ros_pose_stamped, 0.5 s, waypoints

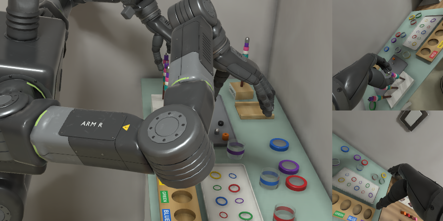R 471 -98 1055, 0 0 -100, 100 0 0, 96, tips 15 -12 123, 21 106 124, 4 106 125, -13 107 122, -28 104 102. L 364 290 962, -1 0 -100, -94 35 1, 19, tips 15 -29 125, 24 -64 126, 6 -64 126, -10 -40 64, -21 -39 57. Base. Camera 235 -1071 1584, 8 87 -48, 100 -7 4
right_pose: {position: {x: 0.4706, y: -0.0982, z: 1.0547}, orientation: {x: -0.707, y: -0.707, z: 0.001, w: 0.000}}
right_gripper: {position: 0.0960}
right_thumb: {thumb_x: 0.0149, thumb_y: -0.0120, thumb_z: 0.1231}
right_index: {index_x: 0.0211, index_y: 0.1056, index_z: 0.1242}
right_middle: {middle_x: 0.0039, middle_y: 0.1063, middle_z: 0.1253}
right_ring: {ring_x: -0.0126, ring_y: 0.1067, ring_z: 0.1216}
right_little: {little_x: -0.0282, little_y: 0.1044, little_z: 0.1022}
left_pose: {position: {x: 0.3641, y: 0.2903, z: 0.9624}, orientation: {x: 0.569, y: -0.822, z: -0.002, w: 0.002}}
left_gripper: {position: 0.0195}
left_thumb: {thumb_x: 0.0152, thumb_y: -0.0295, thumb_z: 0.1248}
left_index: {index_x: 0.0235, index_y: -0.0641, index_z: 0.1258}
left_middle: {middle_x: 0.0060, middle_y: -0.0638, middle_z: 0.1255}
left_ring: {ring_x: -0.0099, ring_y: -0.0403, ring_z: 0.0636}
left_little: {little_x: -0.0213, little_y: -0.0386, little_z: 0.0567}
base: {forward: 0.0000, left: 0.0000, turn_left: 0.000}

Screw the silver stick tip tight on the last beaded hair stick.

right_pose: {position: {x: 0.4707, y: -0.0981, z: 1.0547}, orientation: {x: -0.707, y: -0.707, z: 0.001, w: 0.001}}
left_pose: {position: {x: 0.3652, y: 0.2886, z: 0.9619}, orientation: {x: 0.897, y: -0.442, z: -0.003, w: 0.004}}
left_gripper: {position: 0.0200}
left_thumb: {thumb_x: 0.0153, thumb_y: -0.0292, thumb_z: 0.1249}
left_index: {index_x: 0.0235, index_y: -0.0640, index_z: 0.1258}
left_middle: {middle_x: 0.0060, middle_y: -0.0636, middle_z: 0.1255}
left_ring: {ring_x: -0.0099, ring_y: -0.0402, ring_z: 0.0661}
left_little: {little_x: -0.0211, little_y: -0.0392, little_z: 0.0589}
base: {forward: -0.0001, left: -0.0001, turn_left: 0.000}
